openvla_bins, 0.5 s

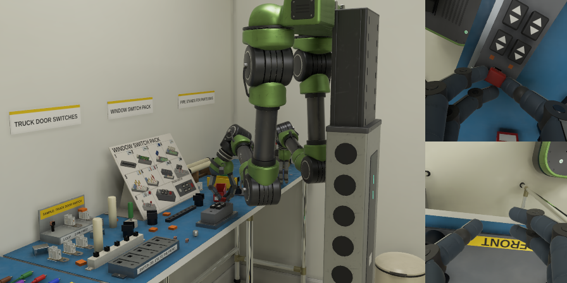R 323 166 2089, 1 99 16, -27 15 -95, 30, tips 0 -24 145, 12 23 147, -12 23 147. L 42 207 1753, 7 99 12, -99 6 12, 7, tips 0 14 145, 12 -17 147, -12 -3 144. Base. Camera 545, -1 -99 -16

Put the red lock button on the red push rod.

128 128 128 128 128 128 62 128 128 128 128 128 128 128 128 128 128 130 130 128 117 126 0 128 128 128 128 129 127 128 128 128 128 128 128
